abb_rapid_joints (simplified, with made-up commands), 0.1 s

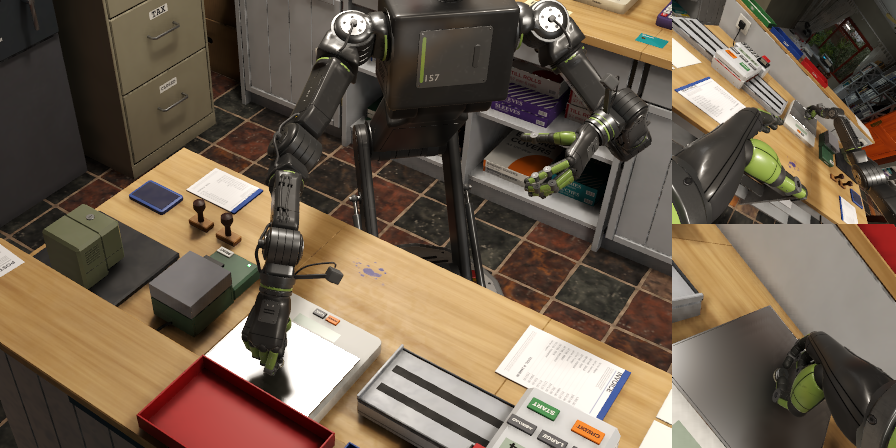R joints 65 33 -37 35 35 -57 19, 686 -471 46, 0 0 -100, 91 -42 0, 7, tips 17 31 107, 18 60 109, 6 45 63, -10 43 56, -22 42 51. L joints 39 32 -17 114 -97 71 -111, 457 55 283, -26 -92 -28, -96 21 21, 96, tips 15 12 123, 21 -106 124, 4 -106 125, -13 -107 122, -28 -104 102. Torso joints 385. Camera 1791 -547 1327, -75 13 -65, 16 99 0
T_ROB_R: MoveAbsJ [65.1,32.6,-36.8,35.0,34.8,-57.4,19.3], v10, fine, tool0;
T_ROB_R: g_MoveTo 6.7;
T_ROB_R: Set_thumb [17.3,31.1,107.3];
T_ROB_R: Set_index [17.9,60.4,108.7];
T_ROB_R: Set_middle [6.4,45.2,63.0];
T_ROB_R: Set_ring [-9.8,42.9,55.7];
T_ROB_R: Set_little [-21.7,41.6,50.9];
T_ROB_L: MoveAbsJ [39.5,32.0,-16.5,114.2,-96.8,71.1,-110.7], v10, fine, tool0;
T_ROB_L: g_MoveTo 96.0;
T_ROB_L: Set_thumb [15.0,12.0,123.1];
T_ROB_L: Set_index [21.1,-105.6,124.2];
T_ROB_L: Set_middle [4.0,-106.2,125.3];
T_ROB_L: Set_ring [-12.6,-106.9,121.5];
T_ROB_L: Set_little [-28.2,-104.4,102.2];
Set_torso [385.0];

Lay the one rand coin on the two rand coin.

T_ROB_R: MoveAbsJ [65.1,32.6,-36.8,34.9,34.8,-57.4,19.2], v10, fine, tool0;
T_ROB_R: g_MoveTo 5.1;
T_ROB_R: Set_thumb [17.3,30.1,107.3];
T_ROB_R: Set_index [17.9,61.4,108.6];
T_ROB_R: Set_middle [6.4,44.4,63.6];
T_ROB_R: Set_ring [-9.9,43.1,55.3];
T_ROB_R: Set_little [-21.3,41.6,50.9];
